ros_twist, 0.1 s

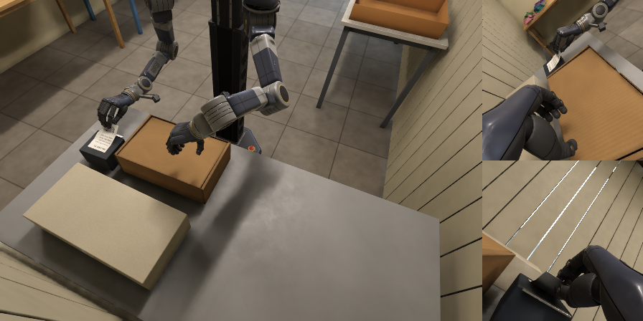R 535 -192 889, 87 3 -50, 50 2 87, 0, tips 15 44 124, 21 54 125, 4 55 125, -12 51 121, -28 52 109. L 567 184 987, 0 0 -100, -4 100 0, 44, tips 15 -17 124, 21 -76 125, 4 -76 125, -12 -77 122, -27 -79 109. Base. Camera 986 517 1642, -55 -21 -81, -40 92 4

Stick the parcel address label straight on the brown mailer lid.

right_twist: {linear: {x: 0.009, y: -0.004, z: 0.019}, angular: {x: 0.00, y: 0.00, z: 0.00}}
right_gripper: {position: 0.000}
right_thumb: {thumb_x: 0.000, thumb_y: 0.000, thumb_z: 0.000}
right_index: {index_x: 0.000, index_y: 0.000, index_z: 0.000}
right_middle: {middle_x: 0.000, middle_y: 0.000, middle_z: 0.000}
right_ring: {ring_x: 0.000, ring_y: 0.000, ring_z: 0.000}
right_little: {little_x: 0.000, little_y: 0.000, little_z: 0.000}
left_twist: {linear: {x: 0.000, y: 0.000, z: 0.000}, angular: {x: 0.00, y: 0.00, z: 0.00}}
left_gripper: {position: 0.044}
left_thumb: {thumb_x: 0.000, thumb_y: 0.000, thumb_z: 0.000}
left_index: {index_x: 0.000, index_y: 0.000, index_z: 0.000}
left_middle: {middle_x: 0.000, middle_y: 0.000, middle_z: 0.000}
left_ring: {ring_x: 0.000, ring_y: 0.000, ring_z: 0.000}
left_little: {little_x: 0.000, little_y: 0.000, little_z: 0.000}
cmd_vel: {linear: {x: 0.000, y: 0.000}, angular: {z: 0.00}}
